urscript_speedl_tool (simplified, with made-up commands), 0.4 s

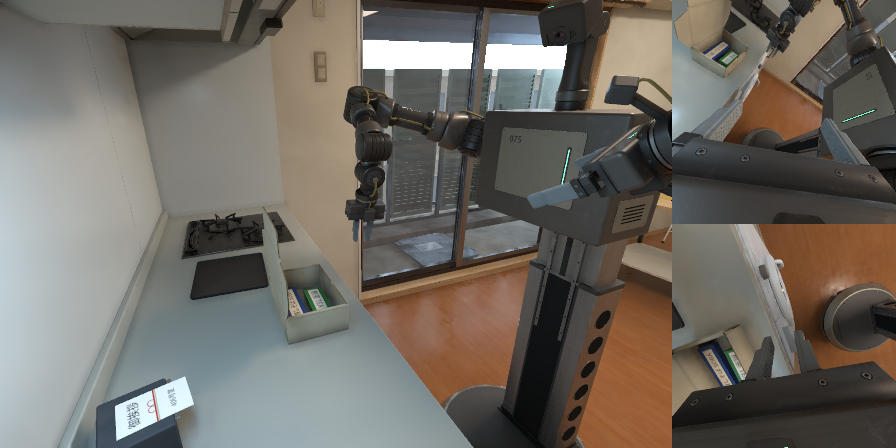R 69 398 958, -10 98 15, 97 6 23, 30. L 338 120 487, -27 50 82, 81 -34 47, 110. Base. Camera 557, -1 35 94, 100 3 0

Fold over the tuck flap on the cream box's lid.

right: speedl(in_tool([0.005, -0.074, -0.058, 0.34, -0.13, -0.07]), a=5)
right: rq_move(186)
left: speedl(in_tool([0.055, -0.103, 0.088, 0.47, 0.22, -0.62]), a=5)
left: rq_move(0)
set_base([0.000, 0.000, 0.000])
